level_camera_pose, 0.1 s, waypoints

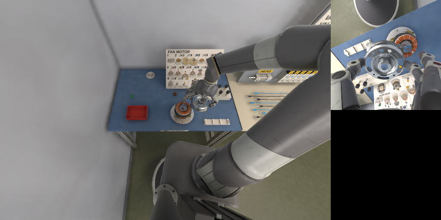R 215 663 418, 0 100 0, -91 0 42, 107, tips 0 -70 176, 30 95 176, 0 60 178, -30 95 176. Base. Camera 873, 0 88 47, 100 0 0
R554666355500600500409500542107t500500500i500500500m500500500r500500500 B500500500

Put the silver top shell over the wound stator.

R551665354500600500402500520092t500525500m500463495r500501500
